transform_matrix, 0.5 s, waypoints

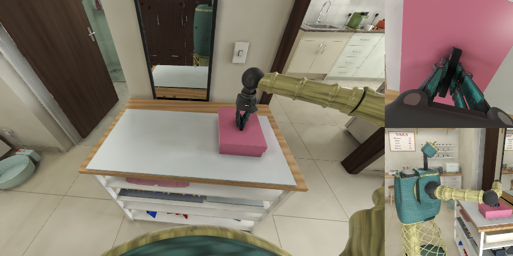R 696 -326 113, 0 0 -100, 22 97 0, 15. Base. Head -7 43. Camera 133 -11 618, 73 -9 -68, -12 -99 0
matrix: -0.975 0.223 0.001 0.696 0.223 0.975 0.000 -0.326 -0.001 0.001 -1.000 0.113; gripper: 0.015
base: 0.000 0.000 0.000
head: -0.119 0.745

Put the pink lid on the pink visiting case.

matrix: -0.975 0.223 0.001 0.696 0.223 0.975 0.000 -0.327 -0.001 0.001 -1.000 0.113; gripper: 0.030
